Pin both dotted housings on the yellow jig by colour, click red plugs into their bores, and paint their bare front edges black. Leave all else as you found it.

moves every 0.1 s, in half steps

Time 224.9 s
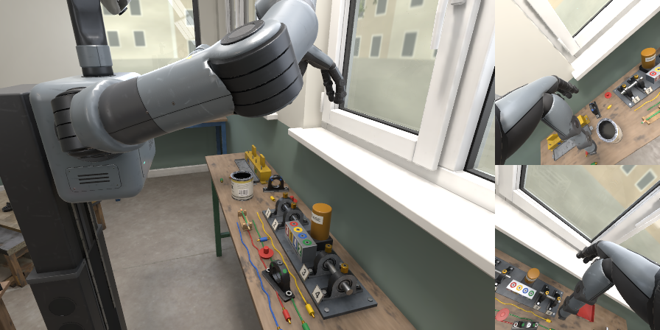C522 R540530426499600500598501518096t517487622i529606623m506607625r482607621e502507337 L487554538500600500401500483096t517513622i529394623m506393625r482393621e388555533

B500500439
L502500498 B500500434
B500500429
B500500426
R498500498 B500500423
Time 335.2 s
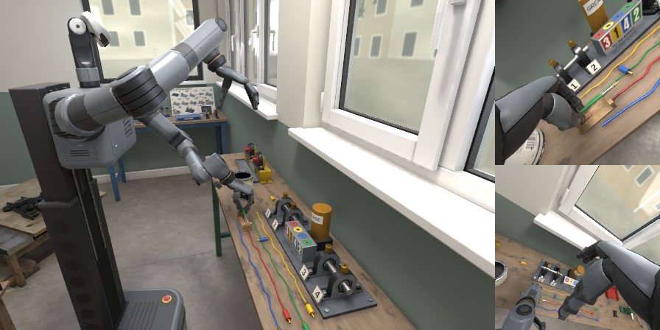C522 R490545492499600500600501505096t517487622i529606623m506607625r482607621e441522407 L494649496499600502401499486002t517464624i524445625m506446626r487458559e419600568

hold
hold
L498516500500494500500
L498532502498488500500
L500532502
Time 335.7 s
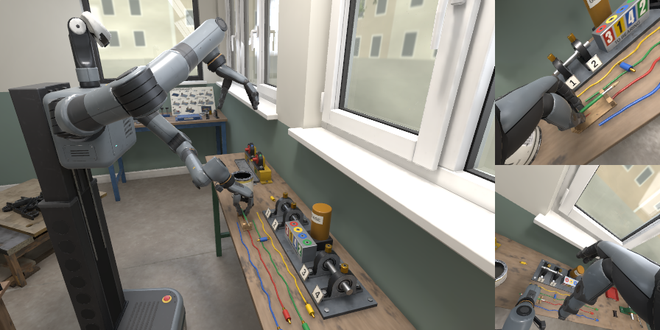C522 R490545492499600500600501505096t517487622i529606623m506607625r482607621e441522407 L493654496499600501402499481002t517464624i524445625m506446626r487458559e418601567

L500524500500496500500
L500512500
hold
hold
hold
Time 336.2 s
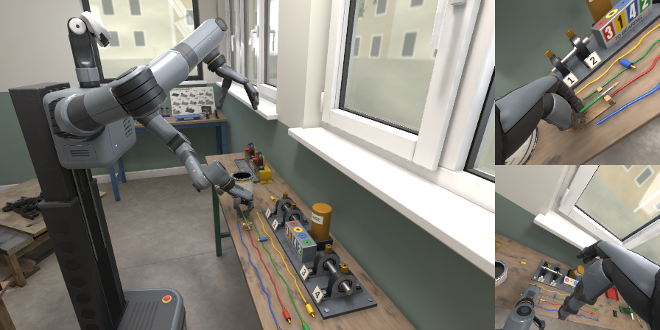C522 R490545492499600500600501505096t517487622i529606623m506607625r482607621e441522407 L493656496499600501402499480002t517464624i524445625m506446625r487458559e417602565

hold
L500502500
hold
hold
hold
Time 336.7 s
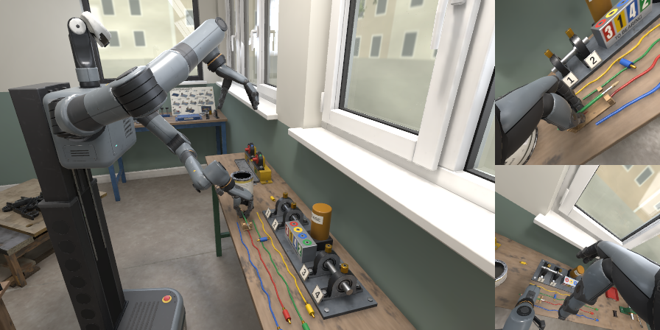C522 R490545492499600500600501505096t517487622i529606623m506607625r482607621e441522407 L493656496499600501402499480002t517464624i524445625m506446625r487458559e417602565

Lt501497499i500502499m500502499
L500500498t500501500i500499500m500500501
Lm500499500
Lt500502500i500498500m500498500
Lt500506500i501493500m500492499r500501503
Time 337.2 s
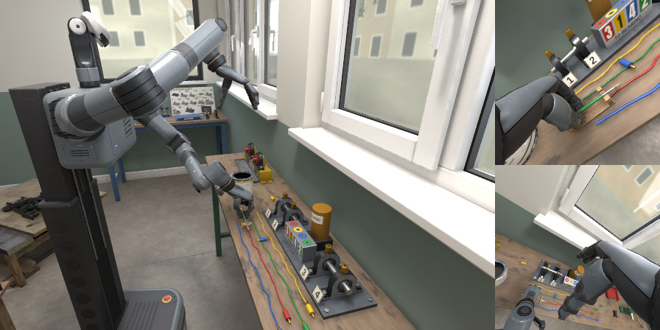C522 R490545492499600500600501505096t517487622i529606623m506607625r482607621e441522407 L494656496499600501402499480004t517465624i524444625m506445625r487458559e417602565

L500496500t500510500i501489500m500488499r500501505
L500480502t500507500i501491500r500501505
L500460504t500499500i500499500m500499500r500501505e510490512
L500440502t500502500i500497500m500497500
L496426500t500507500i501492500m500492500
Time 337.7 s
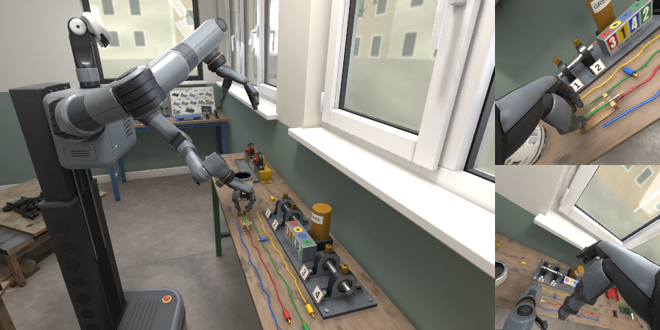C522 R490545492499600500600501505096t517487622i529606623m506607625r482607621e441522407 L493646496499600501402499480020t517471624i525435625m506435625r487460566e419601567

L484420496t500514500i501486500m500485500r500500501
L470424492t500516500i501485500m500484500
L464440490e504494506
L468458492
L480476496i500498500
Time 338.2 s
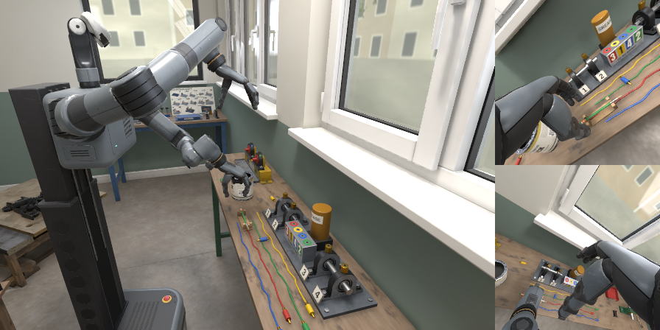C522 R490545492499600500600501505096t517487622i529606623m506607625r482607621e441522407 L486630494499600501402500480054t517488624i527418625m506417625r487460566e420599568

L490488498
L496496498
hold
hold
hold
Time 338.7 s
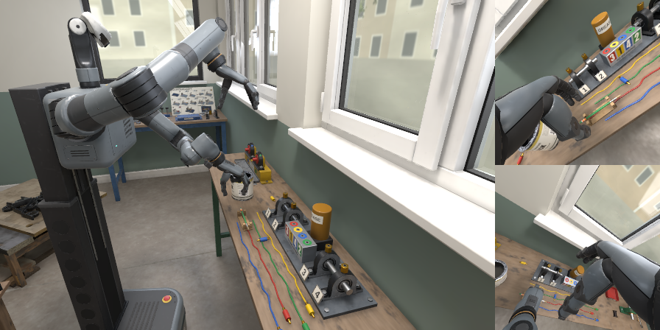C522 R490545492499600500600501505096t517487622i529606623m506607625r482607621e441522407 L485629494499600501402499480055t517489624i527418625m506417625r487460566e420599568

hold
hold
hold
hold
hold
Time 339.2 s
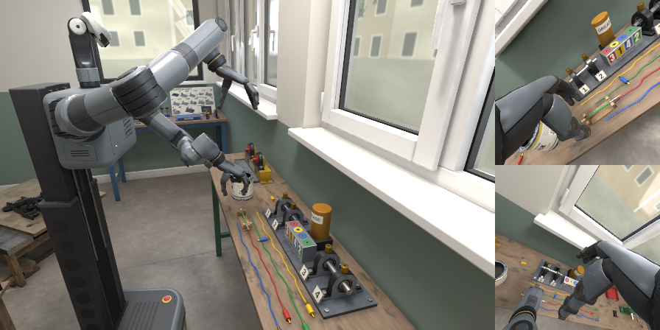C522 R490545492499600500600501505096t517487622i529606623m506607625r482607621e441522407 L485629494499600501402499480055t517489624i527418625m506417625r487460566e420599568

hold
hold
hold
hold
hold
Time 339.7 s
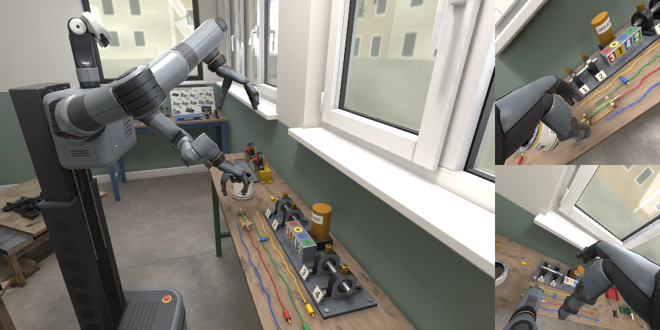C522 R490545492499600500600501505096t517487622i529606623m506607625r482607621e441522407 L485629494499600501402499480055t517489624i527418625m506417625r487460566e420599568

hold
hold
hold
hold
hold
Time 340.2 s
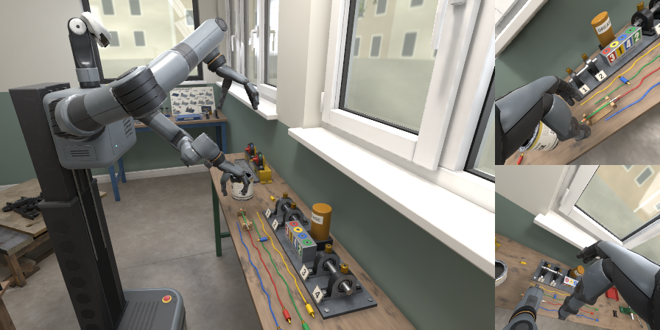C522 R490545492499600500600501505096t517487622i529606623m506607625r482607621e441522407 L485629494499600501402499480055t517489624i527418625m506417625r487460566e420599568

done
